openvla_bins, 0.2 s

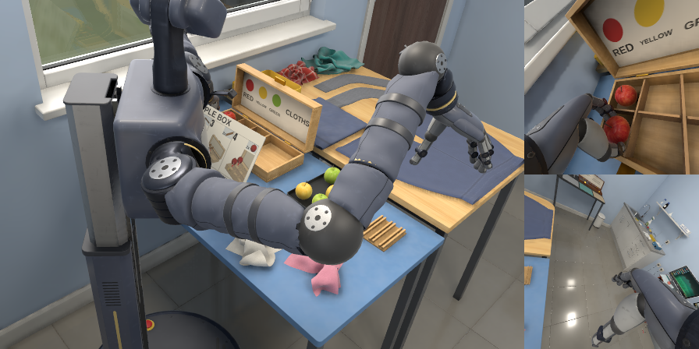R 343 -28 952, -7 80 60, 99 0 11, 96, tips 15 -12 123, 21 106 124, 4 106 125, -13 107 122, -28 104 102. L -187 -203 1919, -7 80 60, -12 59 -80, 47, tips 15 -13 124, 24 -75 125, 6 -75 125, -10 -43 56, -22 -42 51. Base. Camera 1061, 7 -80 -60

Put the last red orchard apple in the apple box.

128 128 128 128 128 128 255 128 128 128 128 128 128 128 128 128 128 128 128 128 128 128 128 127 128 127 136 135 85 128 128 128 128 128 128 128 128 128 128 128 128 128 128 128 128 128 128
